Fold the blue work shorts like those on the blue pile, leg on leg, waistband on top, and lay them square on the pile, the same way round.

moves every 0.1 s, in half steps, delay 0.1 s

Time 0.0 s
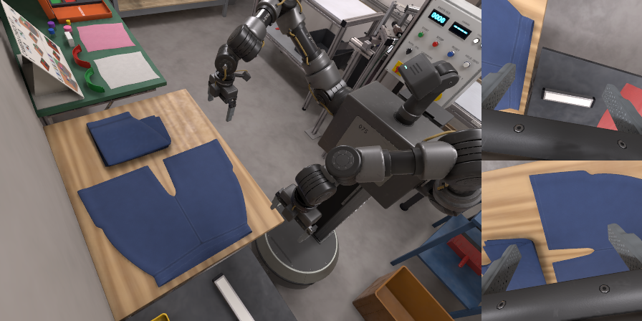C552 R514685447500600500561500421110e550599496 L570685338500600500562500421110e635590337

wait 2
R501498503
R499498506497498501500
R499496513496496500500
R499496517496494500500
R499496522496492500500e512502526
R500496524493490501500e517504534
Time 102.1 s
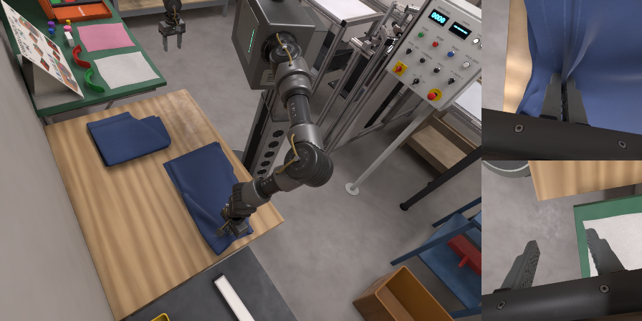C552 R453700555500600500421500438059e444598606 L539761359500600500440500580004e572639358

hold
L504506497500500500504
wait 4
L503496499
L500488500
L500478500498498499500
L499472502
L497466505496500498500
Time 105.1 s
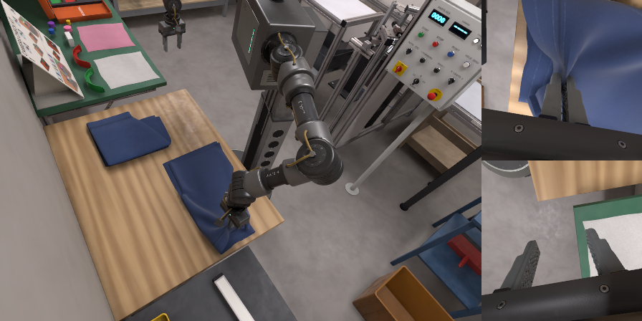C552 R453700555500600500421500438059e444598606 L536750362502600498440503580004e577636358

L494520508503500504500
L494522508
L497524507
L495524506502500501500
L496522505
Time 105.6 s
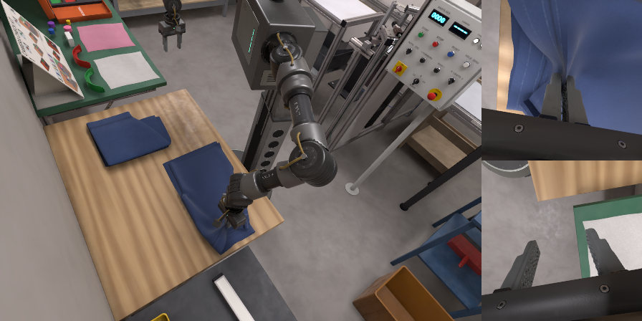C552 R453700555500600500421500438059e444598606 L535755364500600499440501580004e573638358

L498520504
L498520504
L498520504
L499516502500500500510
L504514495
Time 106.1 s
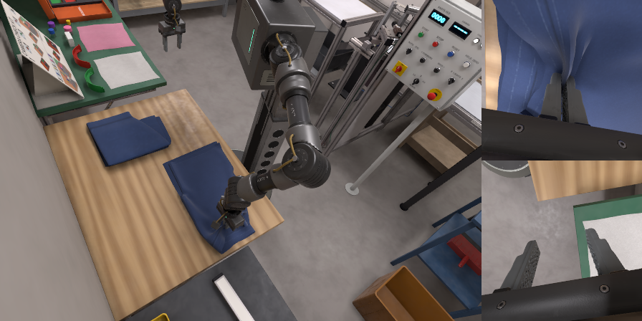C552 R453700555500600500421500438059e444598606 L534760365500600500440500580004e570640358

L509508491498500499516
L509502491
L508502493498500499507
L508504493
L505504494501500498507
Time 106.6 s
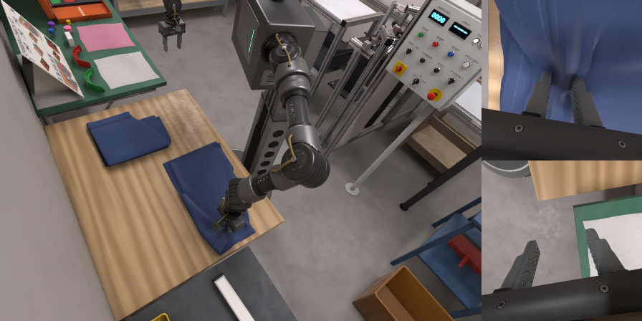C552 R453700555500600500421500438059e444598606 L536761363500600499440501580027e571640358

L508502493
L508502493500500500507
L509504491
L508504493500500500506
L508502493
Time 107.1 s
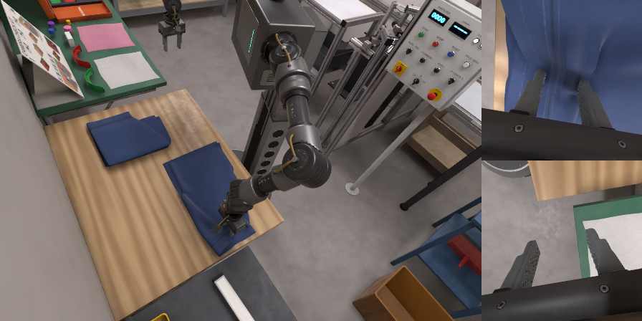C552 R453700555500600500421500438059e444598606 L537761361500600499440501580046e572640358

L508504493500500500507
L509504491
L508502493500500500507
L509502491
L506504492499500497507
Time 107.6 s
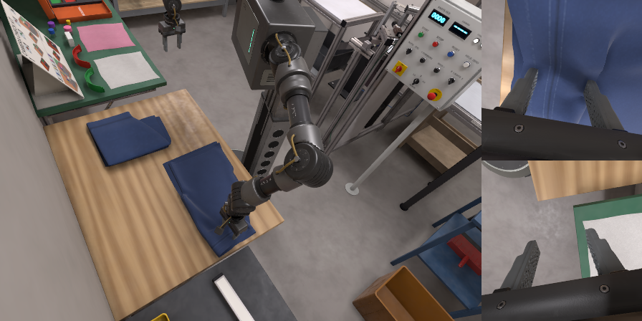C552 R453700555500600500421500438059e444598606 L538761360500600499440501580060e573640358

L508504493
L505502494500500500507
L508502493
L508502493500500500506
L509502491
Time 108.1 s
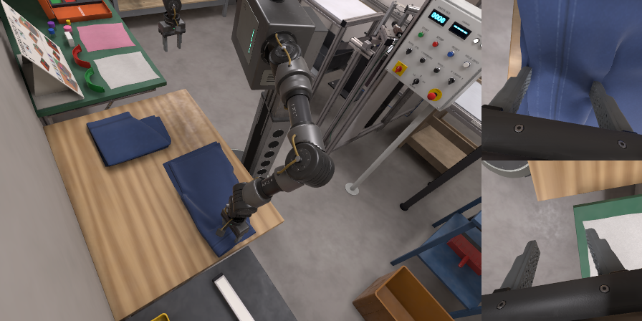C552 R453700555500600500421500438059e444598606 L539761358500600499440501580079e574639358

L506502492498500499507
L506502492
L505502494
hold
hold
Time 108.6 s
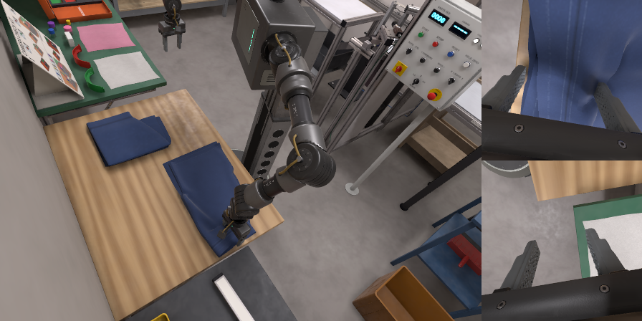C552 R453700555500600500421500438059e444598606 L541761357500600499440501580087e574639358

hold
R508502479496500498500
R515504458495500496503
R520506443494500495500
R522506439494500495500
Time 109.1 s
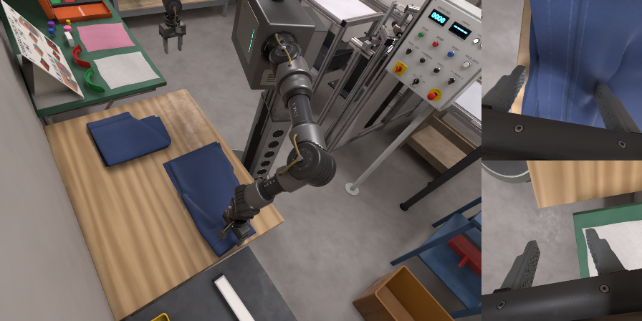C552 R456701547502600497421500438062e442599601 L541761357500600499440501580087e574639358

R523508436492500494500
R526510435491502491500e488514450
R528512431491502491500e488514450
R527512429490500493500e488518450
R529516425490500493500e487526448
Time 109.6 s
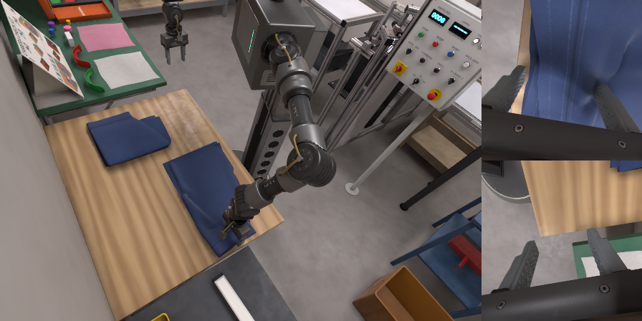C552 R463704530509599489421500439062e439603588 L541761357500600499440501580086e574639358

R529518423488500492503e489530448
R531522424489500490500
R530522421487502490500
R531524420489502490500
R533526420489500490500
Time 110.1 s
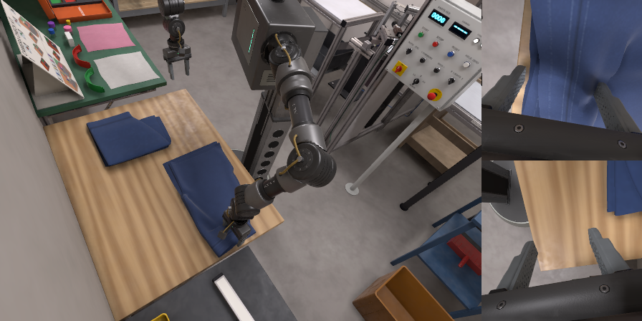C552 R469709512516597481420501440065e436612574 L541761357500600499440501580086e574639358

R534528419486500491500
R534532419486502491500e500548449
R534532419487502490500
R536534419487500490503
R535534421486500491500
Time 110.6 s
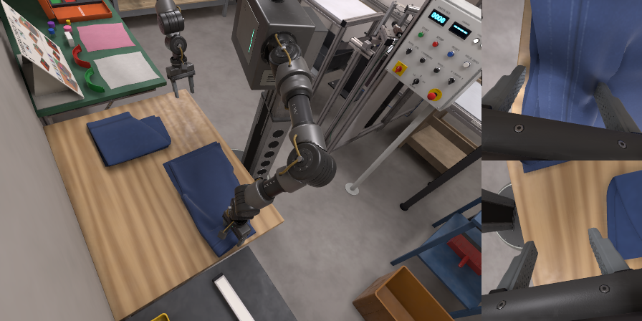C552 R478717491524593471420502440065e436625561 L541761357500600499440501580087e574639358

R535536421486502491500
R533536425487502490500
R535538426487502490500
R533538429486502491500
R533538429488502492500e520554463
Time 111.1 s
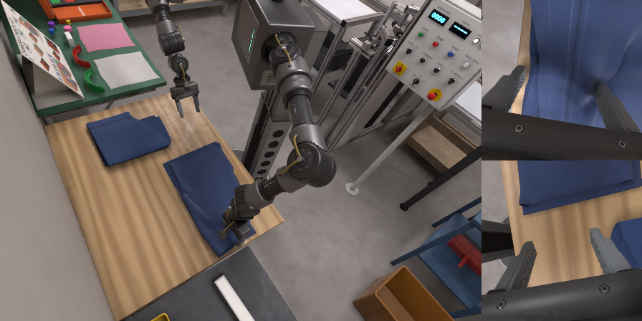C552 R487727472531586461420502441068e439641550 L541761357500600499440501580087e574639358

R531536433488500492503e522550462
R531536435490500493500e525548461
R528540440494500495500e528548458
R529542443e533538449
R526544448
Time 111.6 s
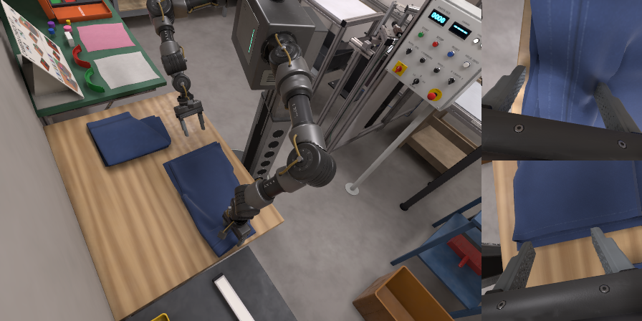C552 R494737456536582455420503440071e446653538 L541761357500600499440501580086e574639358

R526544450
R521546455
R522546457
R521544459
R520540463
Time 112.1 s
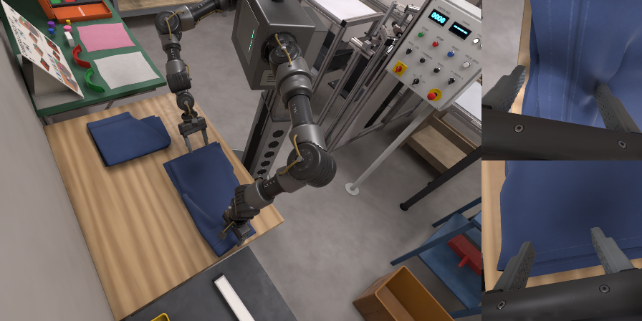C552 R500749443536582455420503440071e456662527 L541761357500600499440501580087e574639358

R518540466e539538474
R516538470e539544483
R511534481
R506530492
R502524496
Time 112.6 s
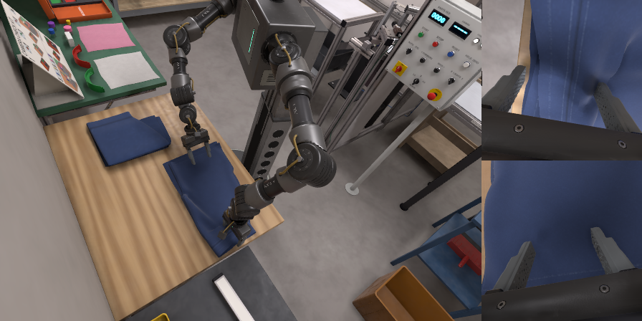C552 R503758438536582455420502440071e465670522 L541761357500600499440501580087e574639358

R500518500
R500512500
R500508500500502500497
R500504500500500500509
hold
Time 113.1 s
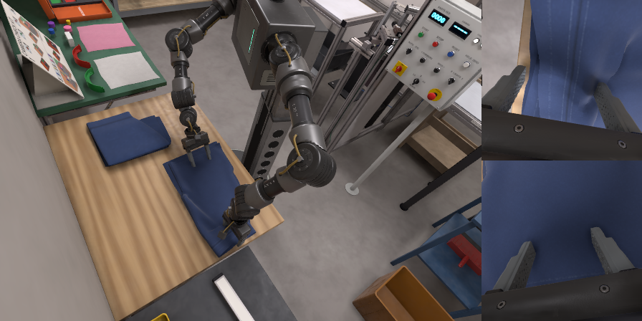C552 R503760438535582454419502441068e466672522 L541761357500600499440501580086e574639358

hold
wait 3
R496504503
R495504506
R493504510
R490504511
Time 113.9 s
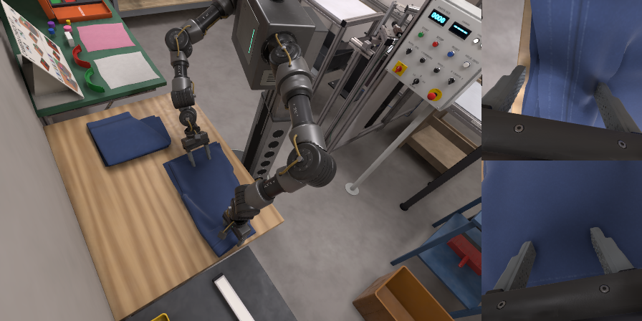C552 R503760438536581454420502440070e465672523 L541761357500600499440501580087e574639358

R490504511
R490504511
R490504511
R490504511
R490504513
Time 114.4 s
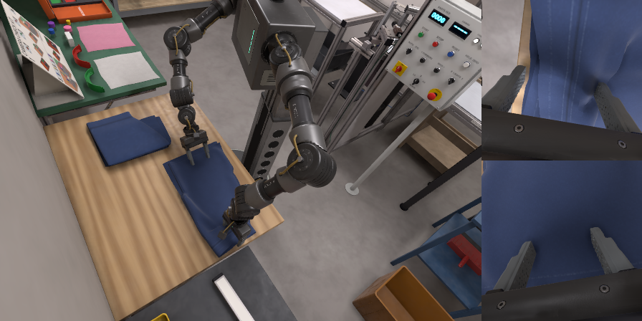C552 R502760440536581454420502440070e464672525 L541761357500600499440501580087e574639358

R490504513
hold
hold
hold
L503494499501500498497
L503488499502500501500
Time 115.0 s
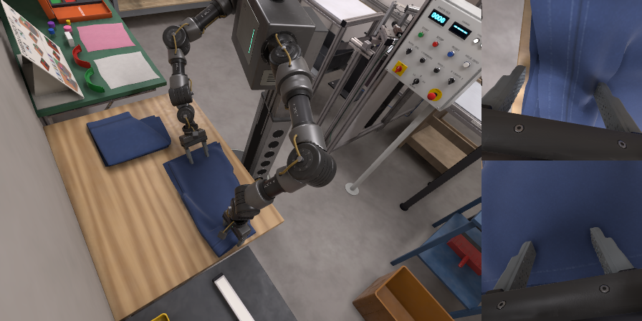C552 R501760441536581454420502440070e463672526 L541761357500600499440501580087e574639358

L501484498502500501495
L499482497504500502495
L499482497504500502500
L501486498503500504497
L501490498503500504500
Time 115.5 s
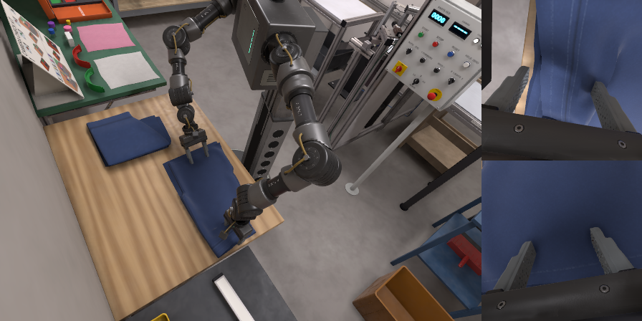C552 R501760441536581454420502440070e463672526 L541757356498600502440497580076e578636359

L503494495505500504493
L506500492
L509506491504500502493
L505510494
L503512495502500501495
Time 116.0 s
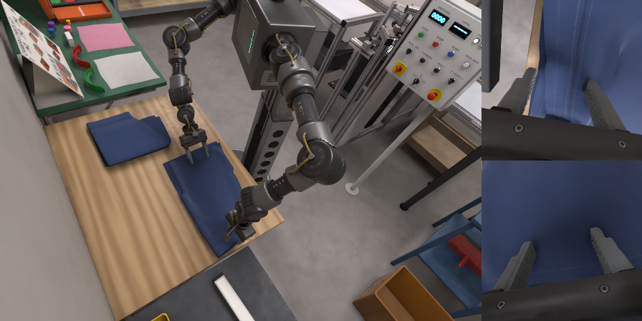C552 R501760442536581454420502440070e463672526 L543757354496600505440494580062e579636359

L501514498
L501514498
L500514500
L500514500
L500512500
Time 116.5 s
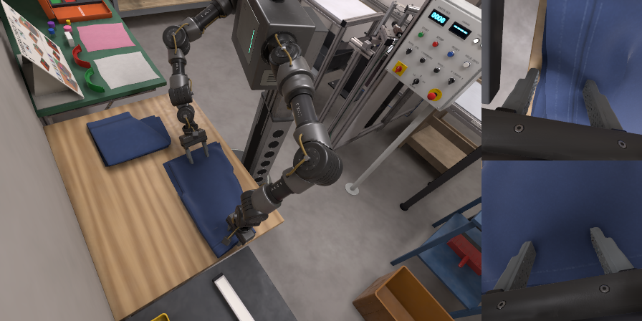C552 R501760442536581454420502440070e463672526 L543760354496600505440493580057e577638359

L500510500
L500508500
L500504500
hold
hold
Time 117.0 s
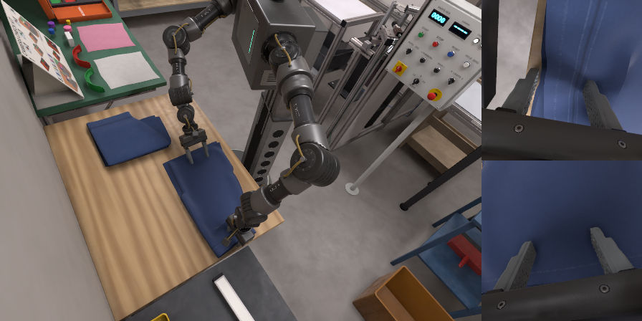C552 R501760442536581454420502440070e463672526 L543762354496600506440493580057e576639358

R496504505
R494504508
R490504511
R490504511
R490504511
R490504511
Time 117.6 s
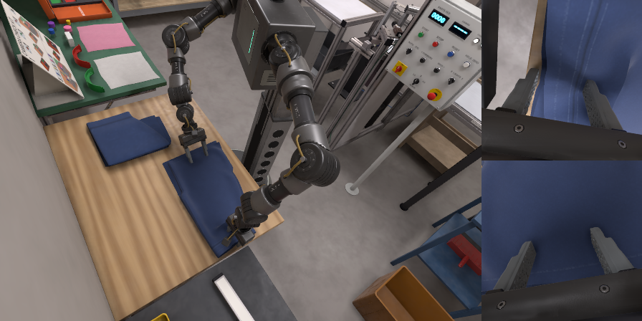C552 R500760443536581454420502440070e461671527 L543762354496600506440493580057e576639359

R490504511
R490504511
R490504511
R490504511
R490504511
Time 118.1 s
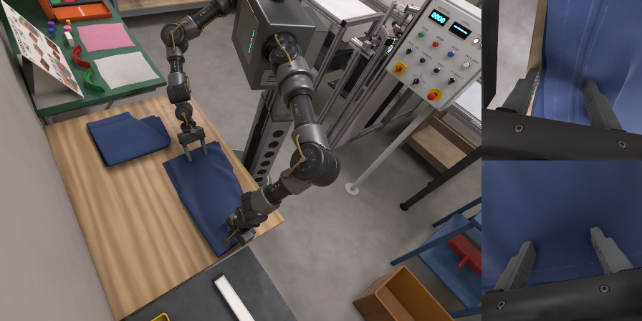C552 R498760445536581454420502440070e460671529 L543762354496600506440493580057e576639359

R490504511
R491504509
hold
hold
hold
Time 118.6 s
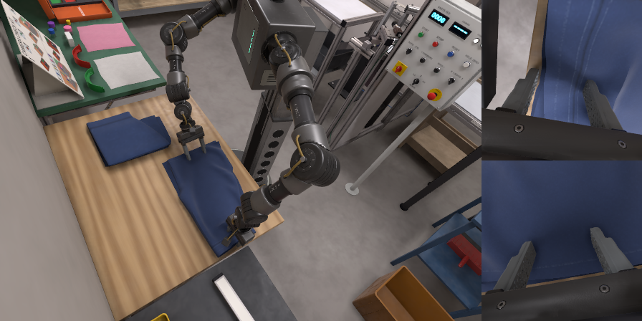C552 R497760446536581454420502440070e459671530 L543762354496600506440493580057e576639359

L499502502498500499496
L499502502498500499492
L499502502
L499504502500500500497
hold
L499504502500500500497
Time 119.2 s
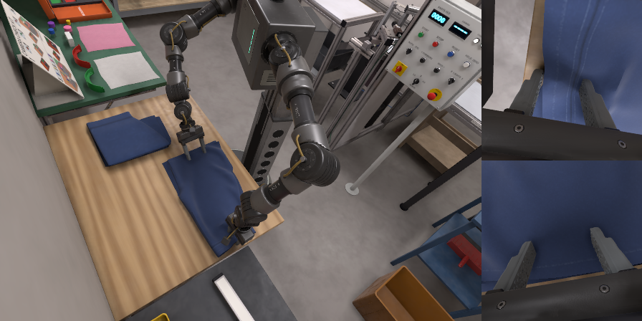C552 R497760446536581454420502440070e459671530 L542762354495600506440493580047e576639359

L496504503
L496504503501500498496
hold
L499504502500500500497
L498504504
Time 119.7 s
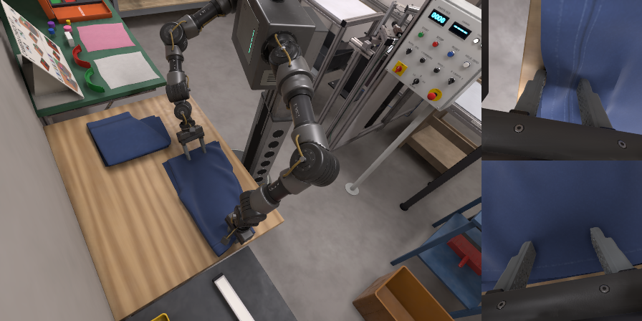C552 R497760446536581454420502440070e459671530 L542762355495600507440492580038e576639358

L499504502500500500497
L496504503502500501500
L497504501502500501496
L498504504
L499504502500500500497
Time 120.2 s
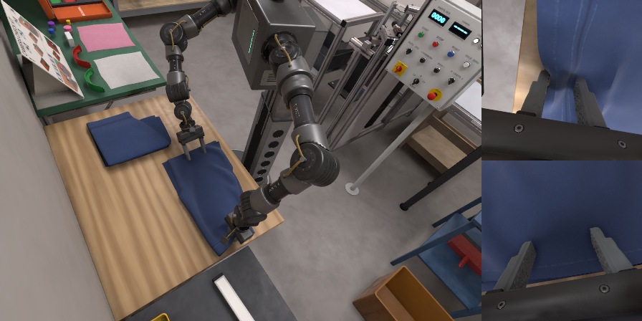C552 R497760446536581454420502440070e459671530 L541762356494600508440490580032e576639358

L498504504502500501500
L499504502502500501496
L498504504502500501500
L499504502502500501496
L496504503502500501500
